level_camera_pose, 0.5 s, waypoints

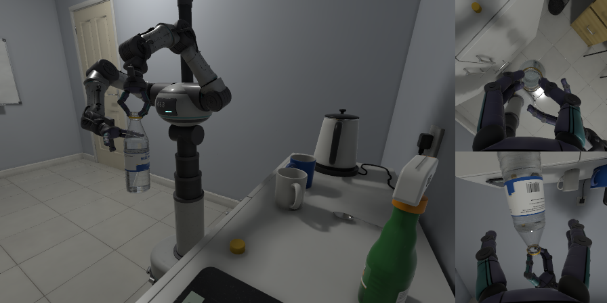R -286 143 572, 80 18 -57, 58 0 81, 83, tips 0 -50 96, 8 49 97, -8 49 97. L -234 63 537, 7 91 -41, -98 0 -18, 16, tips 0 14 94, 8 -13 96, -8 -13 96. Camera 307, 1 29 96, 100 -2 0
R429536393580518443558500581083t500500500i500500500m500500500 L441516384507591459402500482016t500500500i500500500m500500500

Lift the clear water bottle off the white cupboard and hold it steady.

R434537389580518443558500581078t500505500i500495500m500495500 L441515384507591459402500482001t500469477i500529482m500529481
